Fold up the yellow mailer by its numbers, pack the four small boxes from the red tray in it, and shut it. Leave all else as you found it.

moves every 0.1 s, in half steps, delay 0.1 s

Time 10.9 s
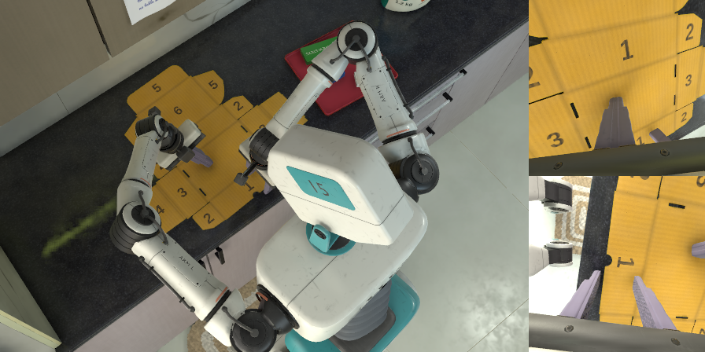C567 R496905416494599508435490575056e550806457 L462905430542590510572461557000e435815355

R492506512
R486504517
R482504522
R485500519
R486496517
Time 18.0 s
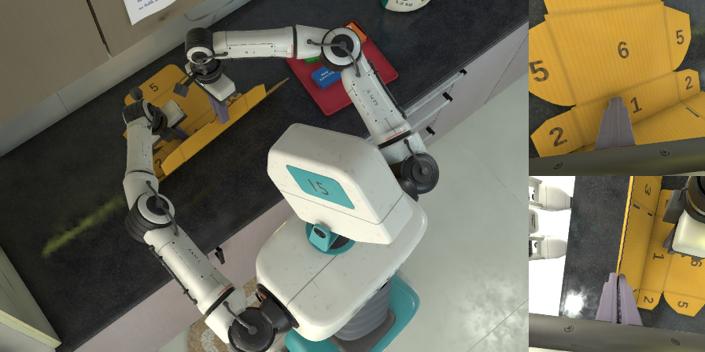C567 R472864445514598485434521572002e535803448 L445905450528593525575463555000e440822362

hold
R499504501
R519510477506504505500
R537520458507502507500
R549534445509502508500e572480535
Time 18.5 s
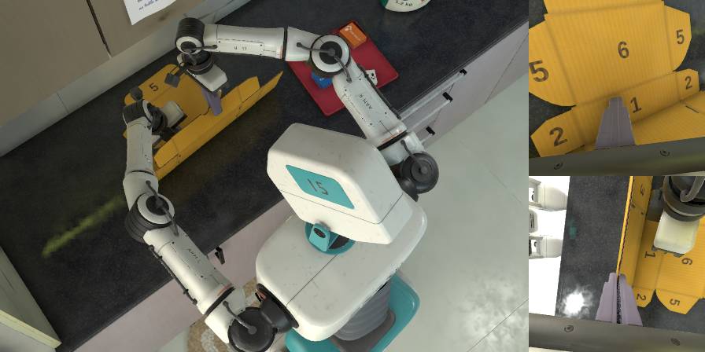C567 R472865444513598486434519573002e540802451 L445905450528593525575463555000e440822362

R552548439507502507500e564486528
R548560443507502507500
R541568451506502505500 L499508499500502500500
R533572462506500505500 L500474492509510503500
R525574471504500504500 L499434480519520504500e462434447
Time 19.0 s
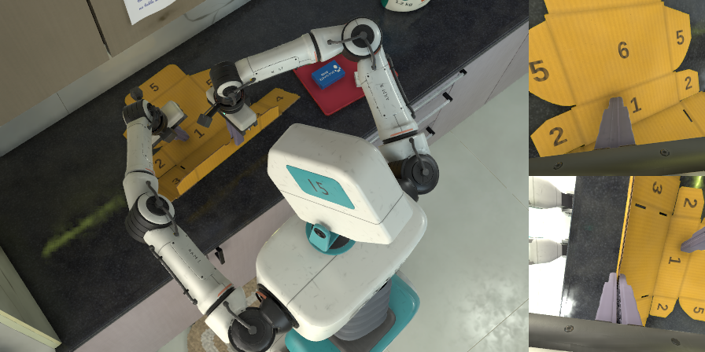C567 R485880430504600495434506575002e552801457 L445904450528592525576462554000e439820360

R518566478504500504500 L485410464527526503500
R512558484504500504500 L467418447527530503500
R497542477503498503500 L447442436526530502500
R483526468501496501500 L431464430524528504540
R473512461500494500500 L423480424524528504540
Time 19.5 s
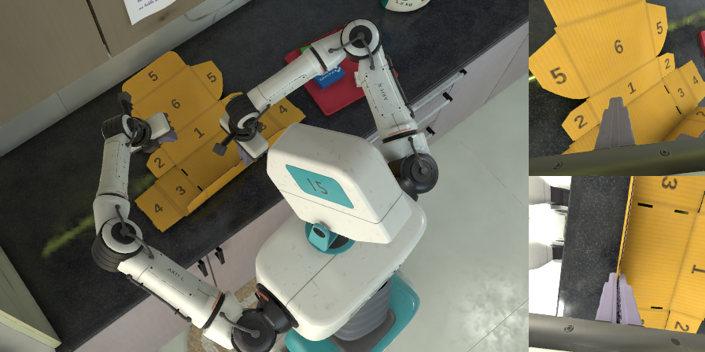C567 R487894424500600500433500574002e549805457 L436885437533586539587456523000e424810335

R472506460500494500500e457498479 L424488423523528502540
R473506461499494499500e458498477 L427500420523526502540
R475506465499494499500 L427508420524526504540
R485504478 L428512419524528504540
L430516428526528502540
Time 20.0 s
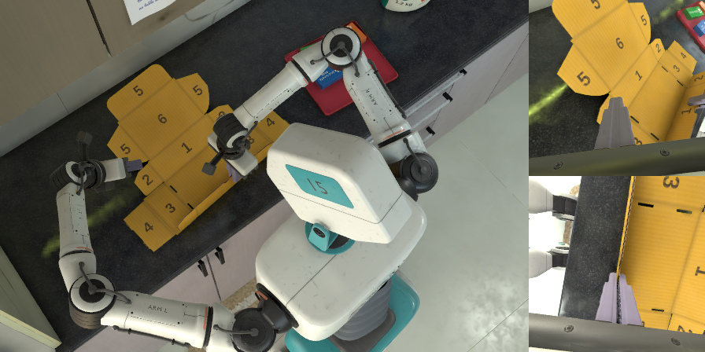C567 R479896414500600500430500571002e540805452 L416884415541577549590458490003e416820312

R500502500500498500500 L441532469527532503540
L455546513530534506540
L477548545526528505540
L493538551517520502535
L500520535509510503500
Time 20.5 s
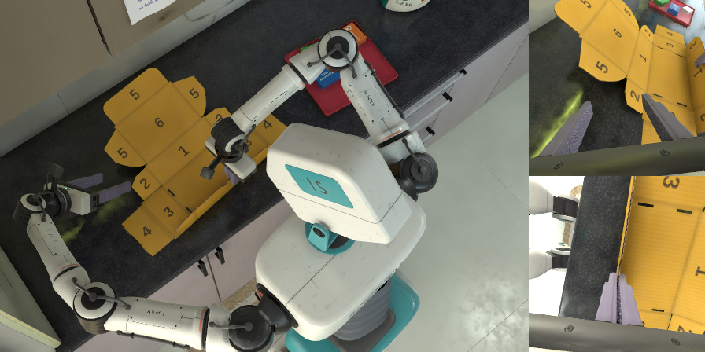C567 R479896414500600500429499571002e540805452 L404894414553565554584467457105e418836326

L500508514
hold
hold
L512500519500500500500
L527502539
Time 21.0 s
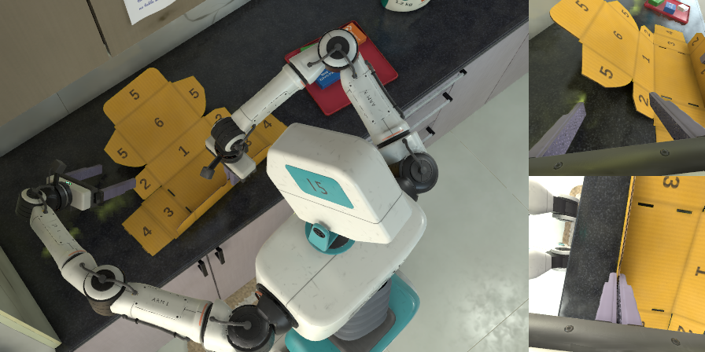C567 R479896414500600500429499571002e540805452 L404895417554565554583469454110e419837329

L534504543
L532502536
L525496523
L519488512e497482494
L513472498503502503500
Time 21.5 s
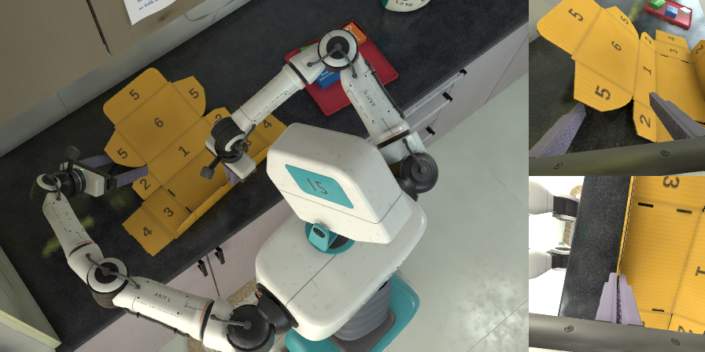C567 R479896414500600500429499571002e540805452 L412895426554564554583469454110e420835331

L514458485506506505500
L519450474509510508500
L525446468512514511500
L533444459515518514500
L542444449516518515500
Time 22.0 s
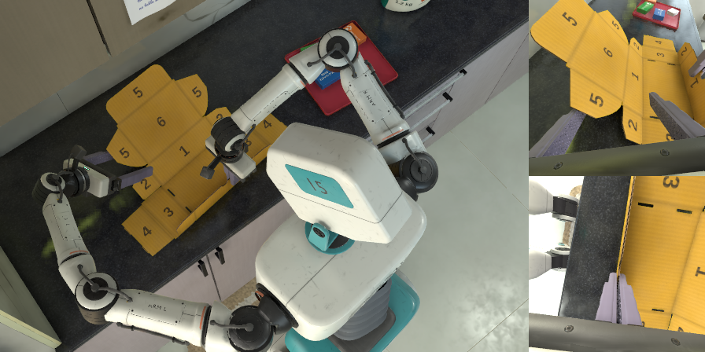C567 R479896414499600500430499571002e540804452 L417883421554565554581479445110e416827316

L551452441516520515500
L556460438516522515500
L556472443513518512500
L551482452509514508500e507490440
L537492466e506492462
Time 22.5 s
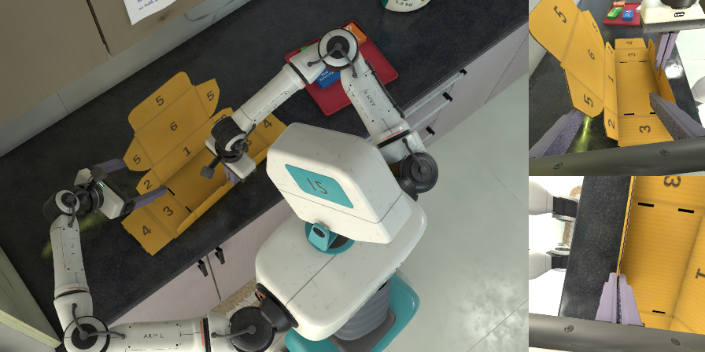C567 R479896414499600500430499571002e540805452 L430872405553565555573499431110e416822294

L526502484501504499470
L535528503505504491500
L546556518511502486460
L541570538508502488460
L527570550501502496460
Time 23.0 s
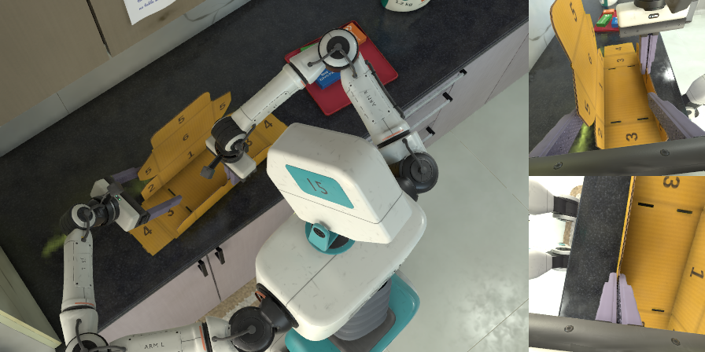C567 R480896414500600500429500571002e540805452 L440878404557558558571500430083e416828294

L513560553499502499460
L501546545499502499460
L490526534500500500460
L480510527500500500460
L481506520499500499466e500498533
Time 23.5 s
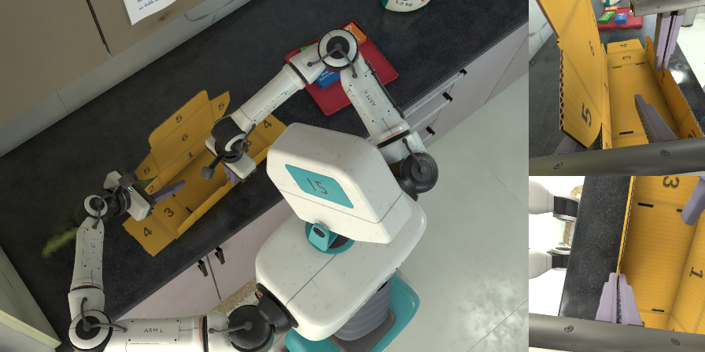C567 R479896414500600500429500571002e540805452 L440889416558557558571501429039e415833306

L486504517499500499469e501496523
L490502510
hold
hold
hold
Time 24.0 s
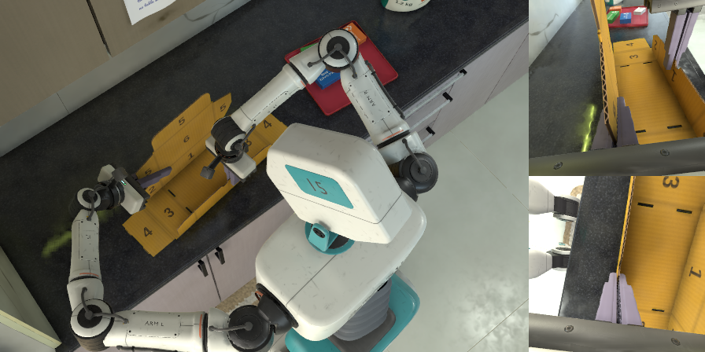C567 R479896414500600500429500571002e540805452 L437889419558557558571500429003e415833309

hold
R490494510512500511540
R484488517522500521540
R486478512523500525540
R490472507522502523540
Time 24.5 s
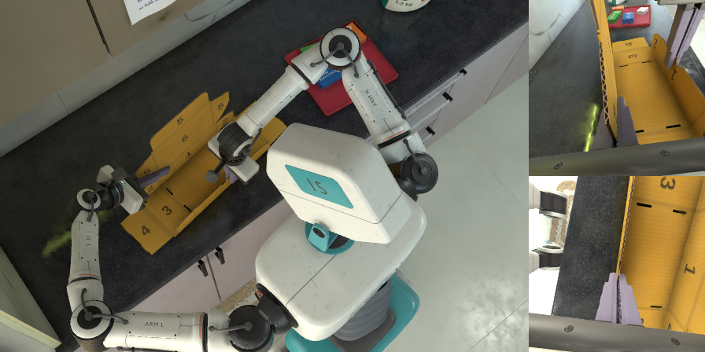C567 R478894415488599511429484569008e541800451 L436889420557557560572501430003e415833308

R483474515520502522540
R475482523519502518520
R468494531512500511500
R466506534506500505500e491502497
R467516532
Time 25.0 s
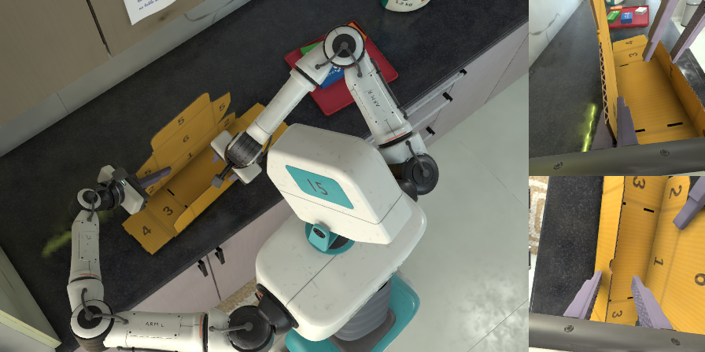C567 R472891421476594524433466566051e541796448 L437889419557557559571500430003e415833309

R471520528
R478518520
R483514515
R489508509
hold
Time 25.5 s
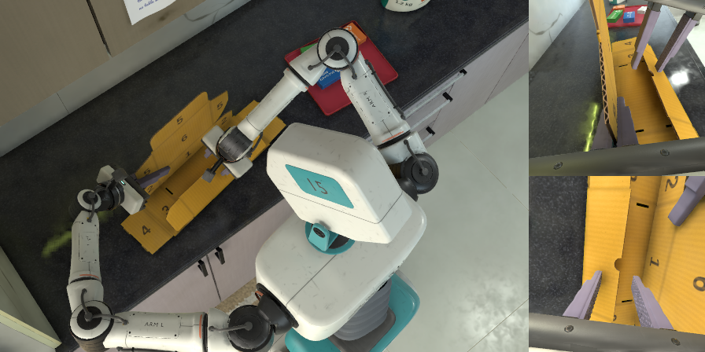C567 R468895425477594524433467566051e539799449 L436889420556557560572502431003e415833308

hold
R511476488
R530456476500496503460
R549456477493474507460
R560466485485448513460
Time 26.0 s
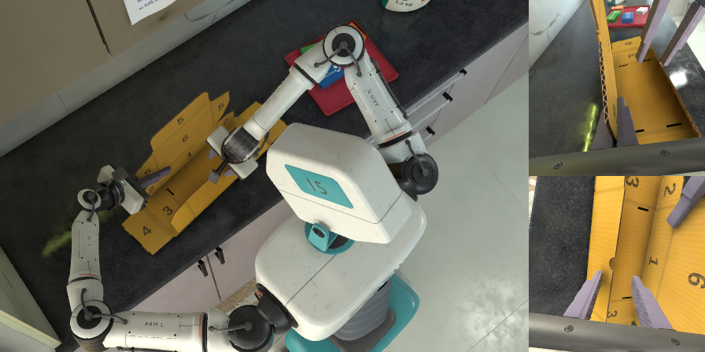C567 R474888422472594520428466561040e546795451 L437889419557557559571500430003e415833309

R568474490479434516460
R569478491478430515500
R566488491479432513500
R565498492481434515500
R563508494481434515500e609594510
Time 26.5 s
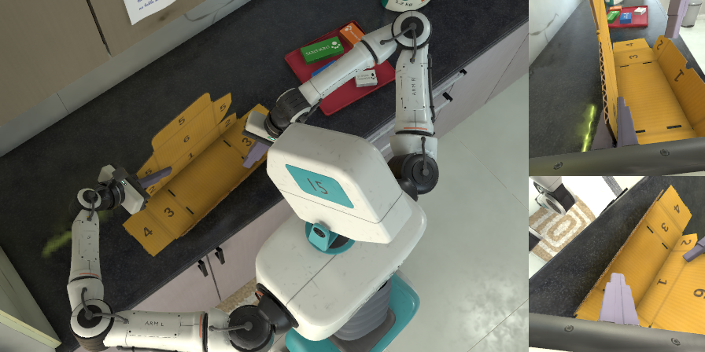C567 R492884419458589480409461516000e587809464 L437889419558557558571500429003e415833309

R564516497481432515500e589606502
R557534504482440513500e562584495
R544552509486450512500e530552495
R522568515493468507500e501534501
R502576521e486530503
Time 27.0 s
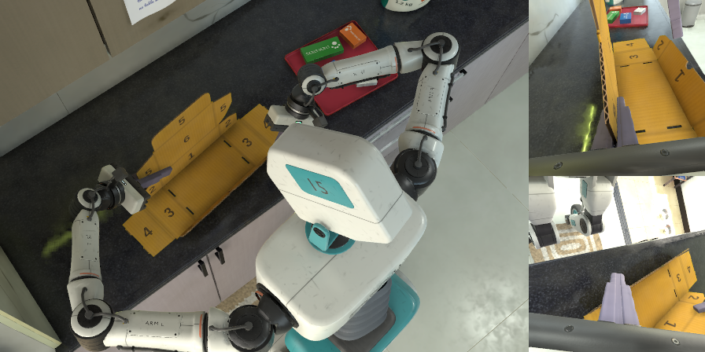C567 R505895421466579448416450479000e601829463 L437889419558557558571500429003e415833309

R492552531501496501500
R491514544504498504500
R483500556512498508500
R468490552516496515500
R453484541519496518500
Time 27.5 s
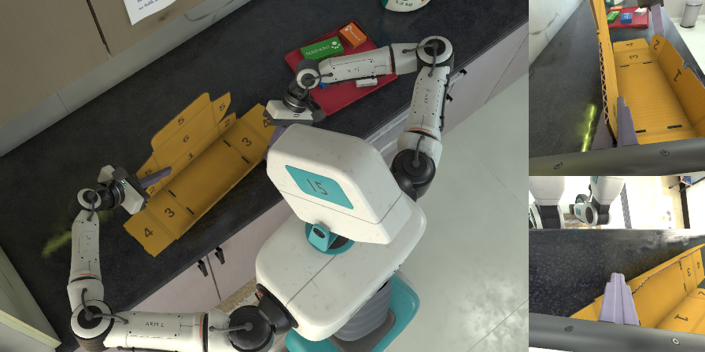C567 R500900432462579452421446472000e599831464 L437889419558557558571499430003e415833309

R444484524520496519500
R439484503519496521500
R443484482519496521500
R454488467519496518500e476486505
R466494460516496515500
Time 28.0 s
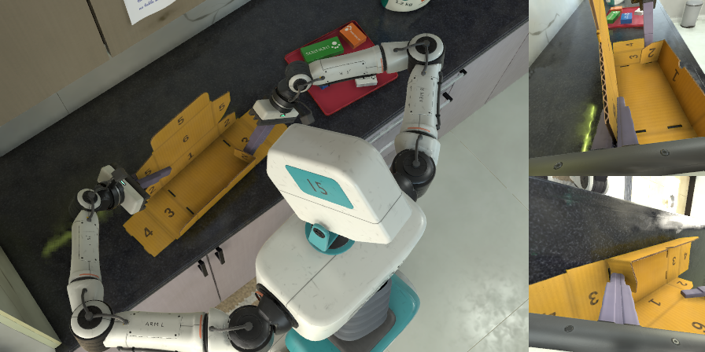C567 R486896431451580465432440458000e593830465 L437889419558557558571500429003e415833309

R481500465510496510500
R492502476506498505500
R497502489
R500502497
R509500534493502493500
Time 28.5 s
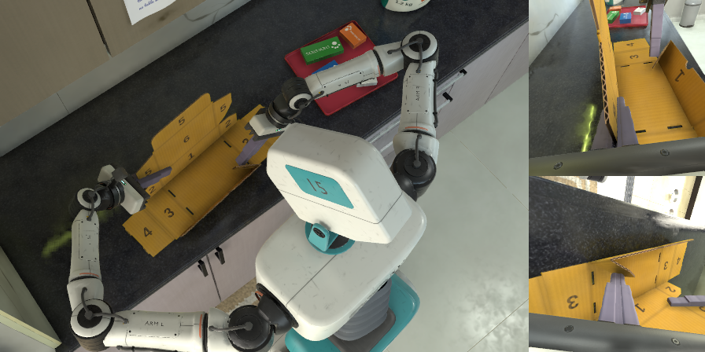C567 R483896426447579468436439454000e590829466 L437889419558557558571500429003e415833309

R521496577483506484500
R529496604475508477500
R530498611475506477500
R515502616490502505500
R492508619510496542500
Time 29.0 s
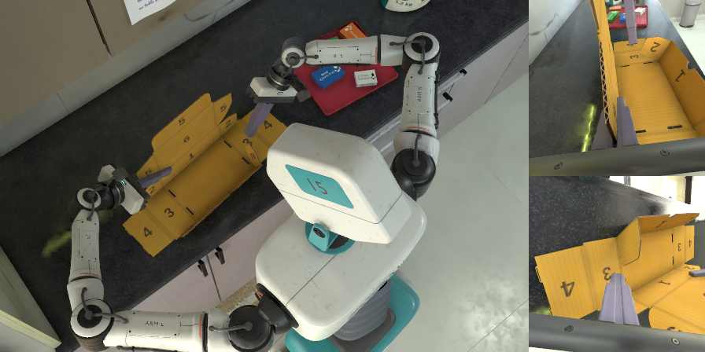C567 R489895452454578457428440467000e593832465 L437889419559557558570499429003e415833309

R468512607512494539500e503526497
R441512580502494513500
R426508526497496497500
R430508475
R459504450504502501500
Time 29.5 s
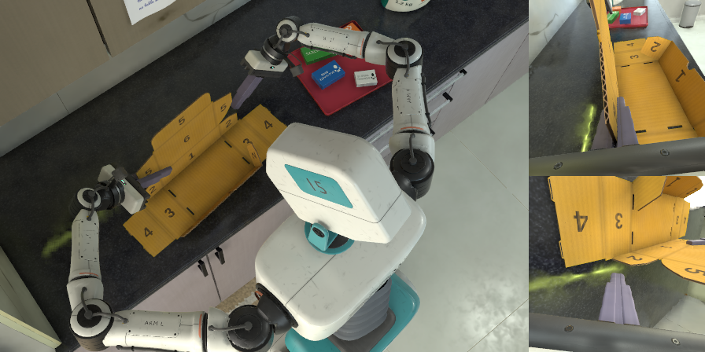C567 R475898467444571457439430463000e580837466 L438889419559557558570499429003e415833309

R496502444509506505500
R520502444512506511500
R528500444510506512500
R520500441509506511500
R504500438510506510500e528484496
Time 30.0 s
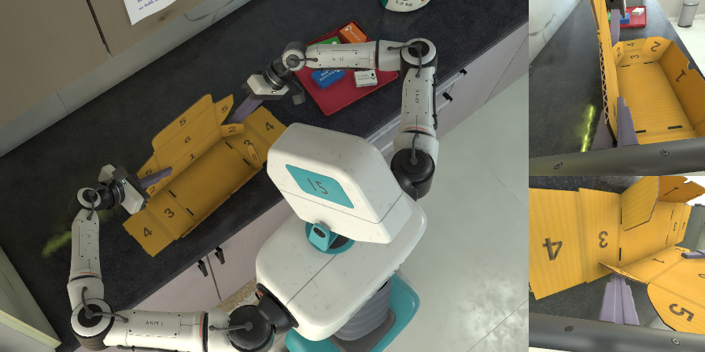C567 R478898452436569467443428460000e594836465 L438889419559557557569499428003e415833310

R487500441510504510500
R473500450507502510500
R465500464506504508500
R460500473506504508500
R467498485504502507500
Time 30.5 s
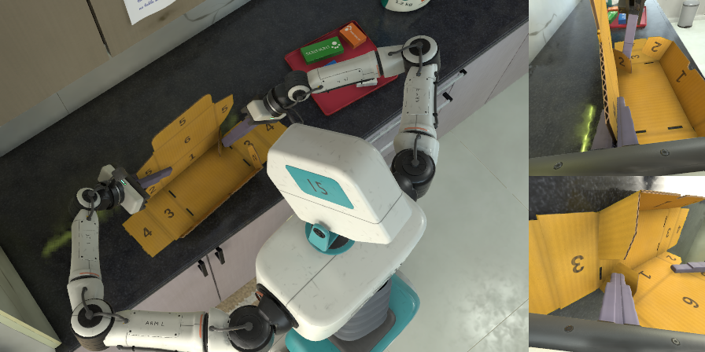C567 R471898440429566476447427456000e590833466 L438889419559557557570499429003e415833309

R480500495503500503500
R489500500501500501500
hold
hold
R501500501
